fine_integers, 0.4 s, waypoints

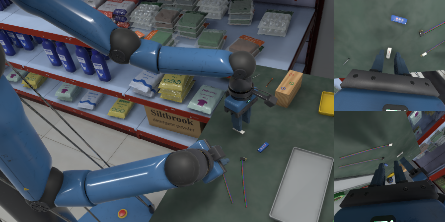R 477 -189 89, 54 48 -70, -21 87 44, 27. L 596 -68 49, 1 0 -100, -89 -46 -1, 30. Camera 306 -690 810, 8 71 -70, 95 -27 -16
47673,-18941,8883,-822,24422,6590,2726,59623,-6756,4928,-26782,16299,-109,3034

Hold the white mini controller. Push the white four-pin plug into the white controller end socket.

48220,-16997,7883,8529,25734,11385,2726,59625,-6733,4728,-26791,16330,-96,3034
